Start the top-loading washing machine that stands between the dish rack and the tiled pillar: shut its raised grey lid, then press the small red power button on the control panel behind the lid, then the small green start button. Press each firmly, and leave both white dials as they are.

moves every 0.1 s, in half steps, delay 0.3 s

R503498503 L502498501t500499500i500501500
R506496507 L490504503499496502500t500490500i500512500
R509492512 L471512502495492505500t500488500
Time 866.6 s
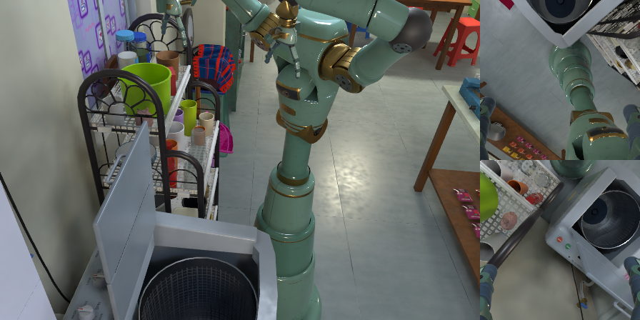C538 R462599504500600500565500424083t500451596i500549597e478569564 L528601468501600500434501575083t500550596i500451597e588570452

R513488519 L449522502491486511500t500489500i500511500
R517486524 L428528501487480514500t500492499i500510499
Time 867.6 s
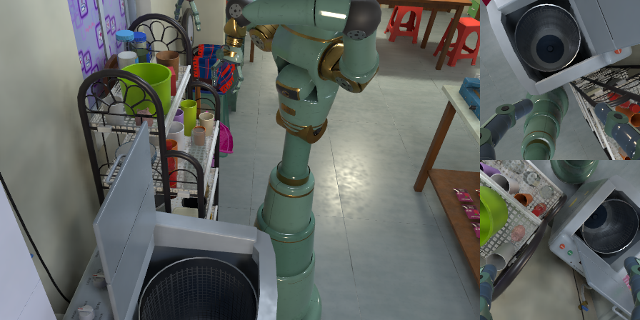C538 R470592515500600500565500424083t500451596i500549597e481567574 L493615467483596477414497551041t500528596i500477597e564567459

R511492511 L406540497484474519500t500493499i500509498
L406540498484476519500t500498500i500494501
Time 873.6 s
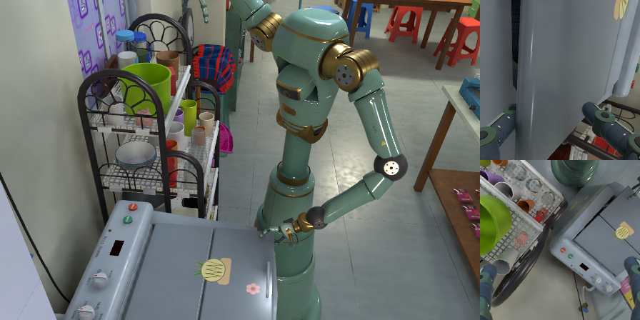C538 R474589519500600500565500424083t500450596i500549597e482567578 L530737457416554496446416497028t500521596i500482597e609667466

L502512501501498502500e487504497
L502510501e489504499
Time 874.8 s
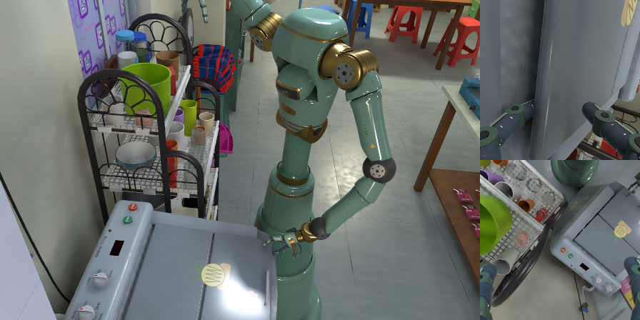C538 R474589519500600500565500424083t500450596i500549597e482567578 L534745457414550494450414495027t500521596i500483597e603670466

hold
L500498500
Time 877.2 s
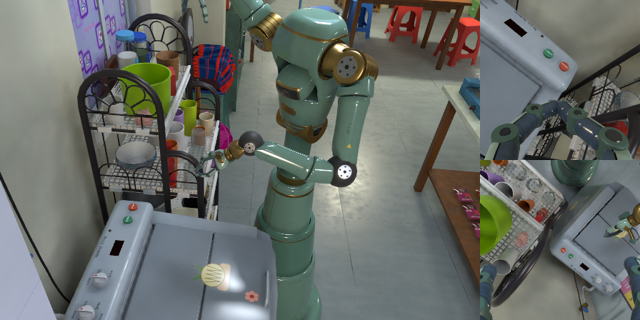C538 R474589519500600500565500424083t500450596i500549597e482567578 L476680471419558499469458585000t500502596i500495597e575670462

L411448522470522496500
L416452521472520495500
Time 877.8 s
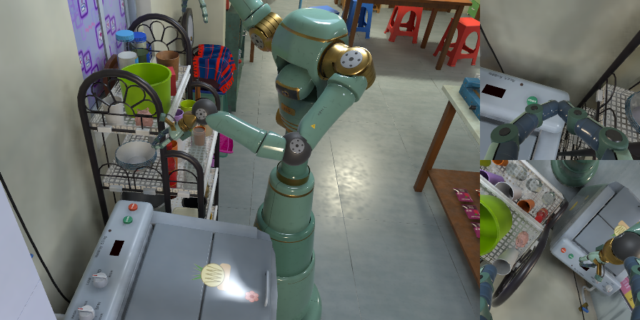C538 R474589519500600500565500424083t500450596i500549597e482567578 L447664478422562497490491599000t500503596i500495597e543653462

L498494501498502501500t500497497
hold
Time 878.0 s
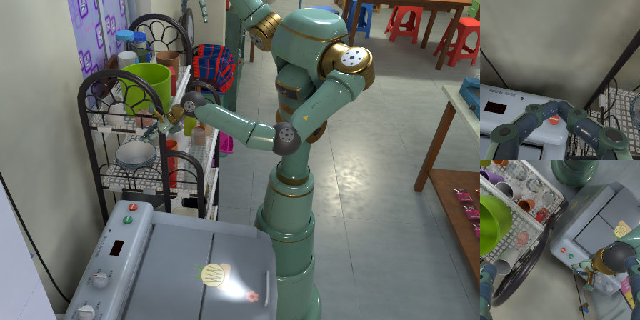C538 R474589519500600500565500424083t500450596i500549597e482567578 L441661479422562497494498600000t500503596i500495597e536648465

Lt500497498
L504498501i500505497
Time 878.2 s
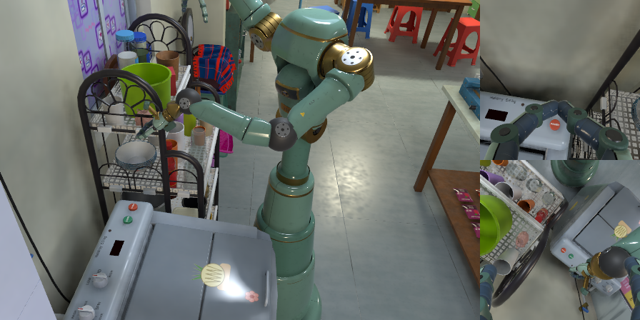C538 R474589519500600500565500424083t500450596i500549597e482567578 L439660480422562497496500600000t500503596i500495597e533645466

hold
L502498501i500505498
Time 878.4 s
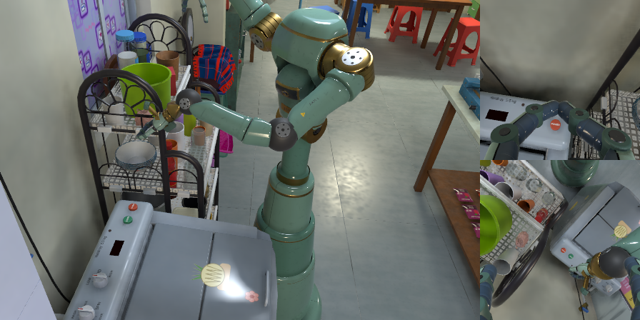C538 R474589519500600500565500424083t500450596i500549597e482567578 L439660479422562497496500600000t500503596i500496596e533645466

hold
Li500505498
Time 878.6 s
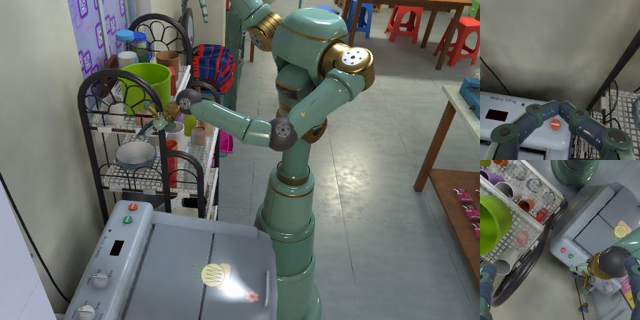C538 R474589519500600500565500424083t500450596i500549597e482567578 L439660480422562497496500600000t500503596i500496596e533645466

hold
hold
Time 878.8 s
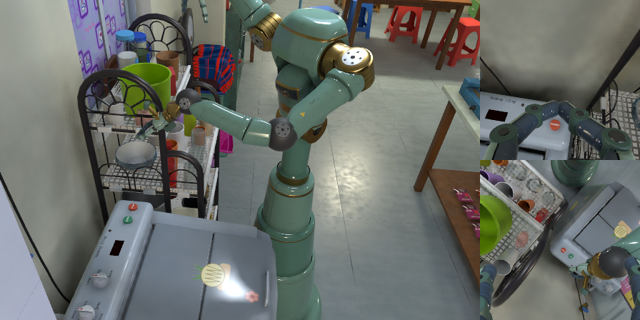C538 R474589519500600500565500424083t500450596i500549597e482567578 L439660480422562497496500600000t500503596i500495596e533645466

R504502499 L504500499
R504508499e495514495 L502508499e496504499
R504520501e490530492 L502520501e496510495
R504530501e488544493 L504530501t500497498e498520492
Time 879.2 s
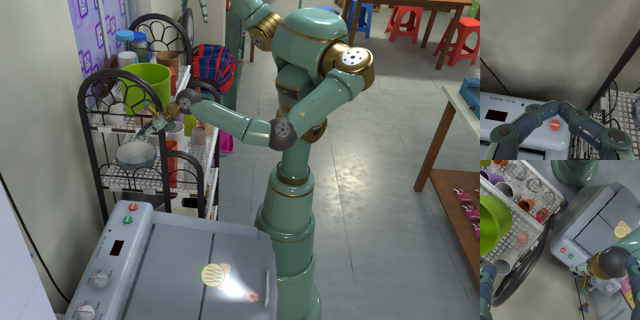C538 R474589519500600500565500424083t500450596i500549597e482567578 L439660480422562497496500600000t500503596i500495596e533645466

R504538499e486552493 L504538499e498528492
R504548499e484556494 L504546499e498534494
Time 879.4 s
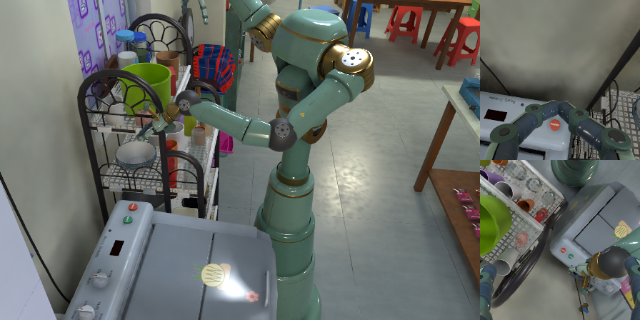C538 R474591519500600500565500424083t500450596i500549597e482568578 L438662480422562497496500600000t500503596i500495596e533646466

R506550498e484556496 L504548501e497536497
R504544501e488552495 L504542501e497536497
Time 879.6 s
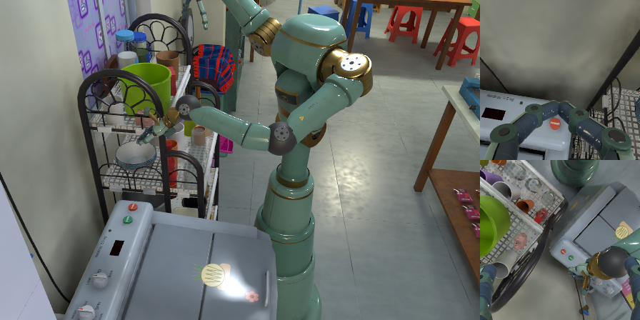C538 R474595519500600500565500424083t500450596i500549597e481573578 L438666480422562497496500600000t500503596i500495596e533648465

R504542501e490550494 L504542501e497536497
R504538501e492548492 L504538499i500504498e497536497
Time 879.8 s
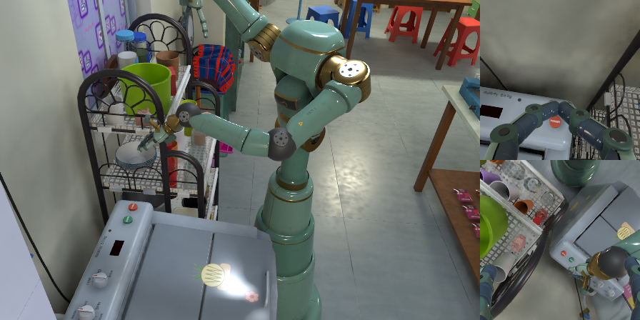C538 R474601519500600500565500424083t500450596i500549597e479579578 L438671480422562497496500600000t500503595i500496596e533652464

R504538499e492548492 L504538499e497536497
R504540499e492548492 L504540501e498538499
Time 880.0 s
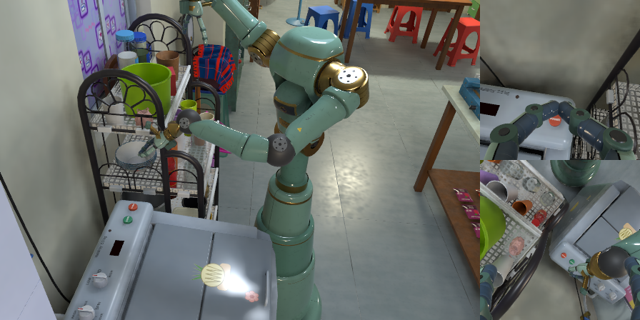C538 R474606519500600500565500424083t500450596i500549597e478584578 L438676480422562497496500600000t500503595i500496596e533656464

R504542501e490548494 L504540501e498538499
R504538501e492546494 L504538501e498536499
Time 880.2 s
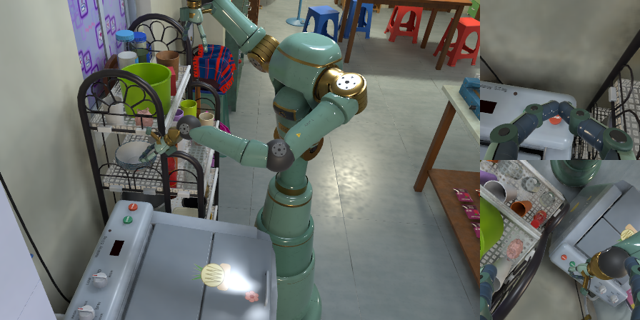C538 R474610519500600500565500424083t500450596i500549597e477590577 L438681480422562497496500600000t500503595i500496596e533660463

R504536499e494544491 L504534501e497534497
R504536499e494546491 L504536501e495536497
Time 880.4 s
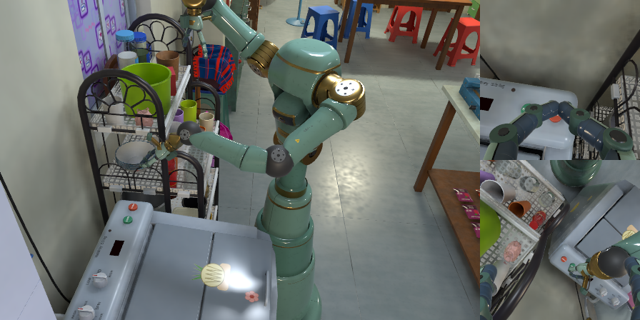C538 R474615519500600500565500424083t500450596i500549597e476595577 L438686480422562497496500600000t500503595i500495596e533664463

R504538501e492548492 L504538499e495538497
R504542501e490550494 L504540499e496538499
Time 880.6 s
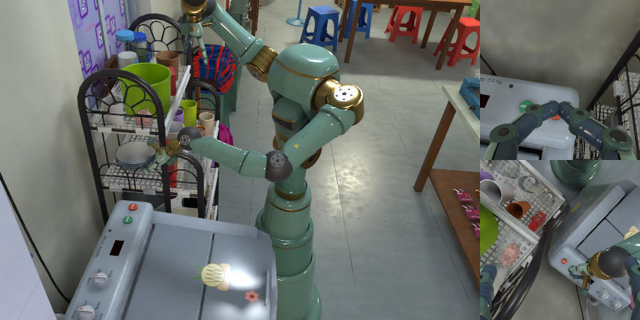C538 R474619519500600500565500424083t500450596i500549597e475600577 L438690480422562497496500600000t500503595i500495596e533668462

R504540499e490548492 L504538501e498536499
R504534499e492544492 L504536501e495534497
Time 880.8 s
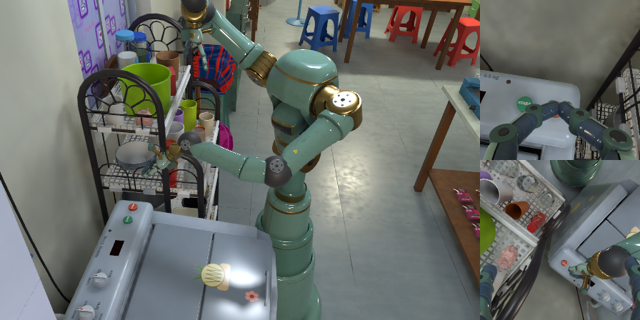C538 R474623519500600500565500424083t500450596i500549597e475605576 L438694480422562497496500600000t500503595i500495596e533672462

R504534501e494544491 L504534499e495534497
R506538500e492548492 L504536499e495536497
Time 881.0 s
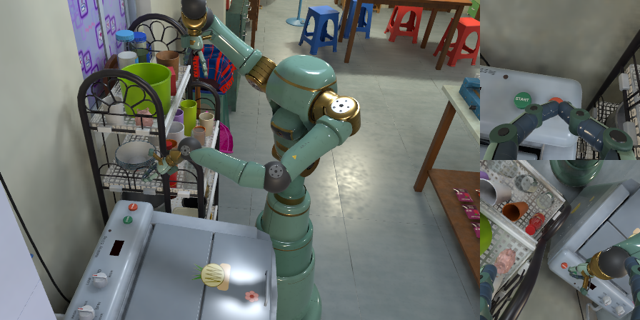C538 R474628519500600500565500424083t500450596i500549597e474610576 L438699480422562497496500600000t500503595i500495596e532677461

R504538501e491550490 L504536501e495536497
R504530501e493546489 L504530501500500500500e495532495
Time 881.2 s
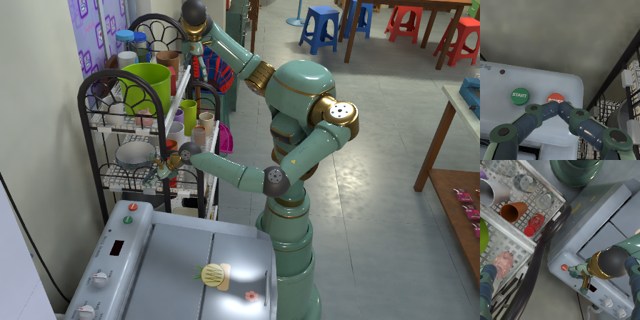C538 R474632519500600500565500424083t500450596i500549597e473615576 L438703480422562497496500600000t500503595i500495596e532681461

R504520501e497534490 L504520499e495524495
R506510498 L504508499e495510497
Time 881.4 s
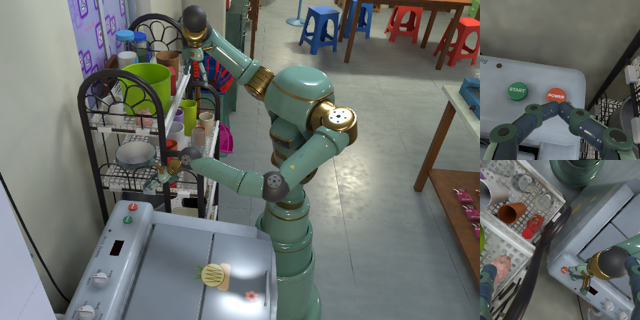C538 R474636519500600500565500424083t500450596i500549597e472620575 L438707480422562497496500600000t500503595i500495596e532685460

hold
R504500501
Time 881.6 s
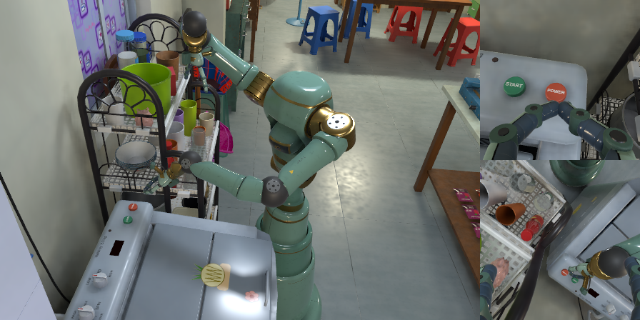C538 R474640519500600500565500424083t500450596i500549597e471626575 L438710480422562497496500600000t500503595i500495596e532688459

hold
hold
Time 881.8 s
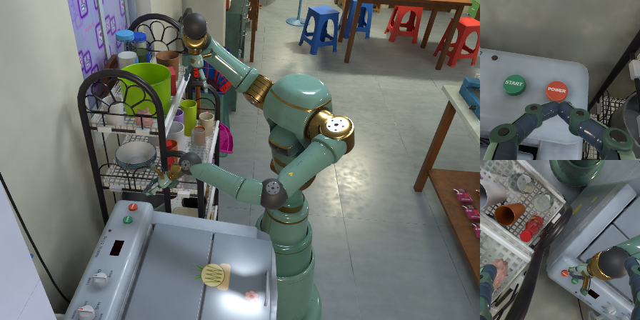C538 R474640519500600500565500424083t500450596i500549597e471628574 L438711480422562497496500600000t500503595i500495596e532690459

L500502500
L486514495
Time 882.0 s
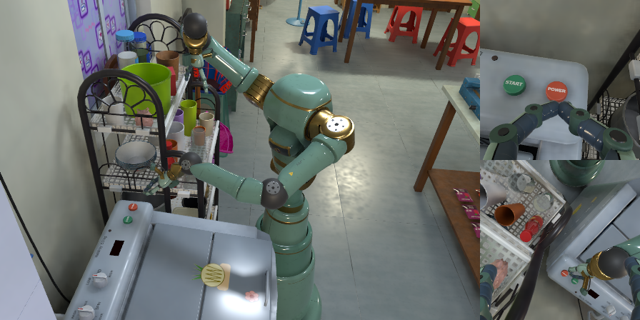C538 R474640519500600500565500424083t500450596i500549597e471628574 L439711480422562497496500600000t500503595i500495596e532690459

L469528494
L459536495
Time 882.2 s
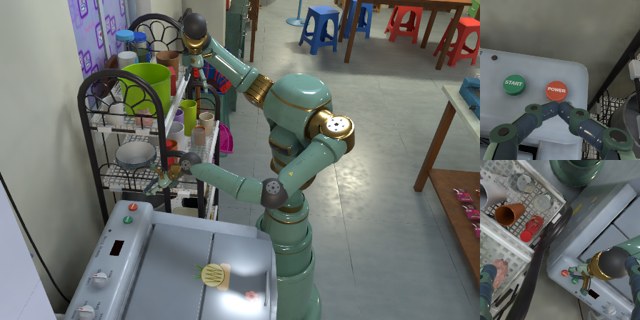C538 R474640519500600500565500424083t500450596i500549597e471628574 L438711480422562497496500600000t500503595i500495596e532690459

L460538496
L475538499
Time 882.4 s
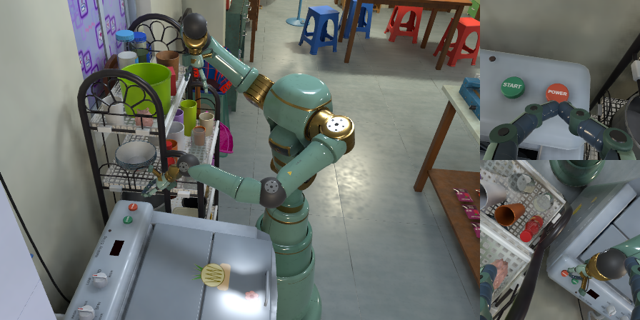C538 R474640519500600500565500424083t500450596i500549597e471628574 L436713479422562497496500600000t500503595i500495596e531690460

L489536499
R506498498 L498528499
